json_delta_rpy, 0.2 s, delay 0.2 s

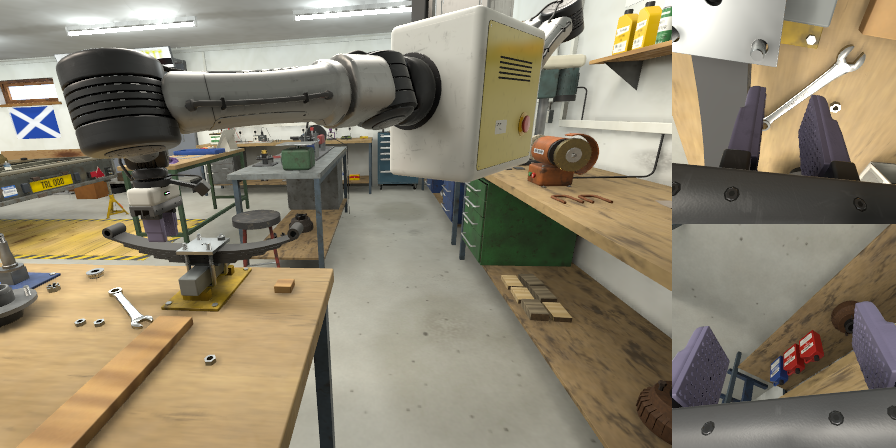R 275 -415 336, 0 0 -100, 0 -100 0, 94. L 406 510 160, 0 0 -100, -61 79 0, 28. Base. Camera -347 710 383, 70 -65 -30, -69 -72 -4

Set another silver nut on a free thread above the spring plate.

{"left": {"position": {"x": 3.2, "y": 36.2, "z": -12.3}, "rotation": {"roll": 0.2, "pitch": -0.3, "yaw": 19.7}}}
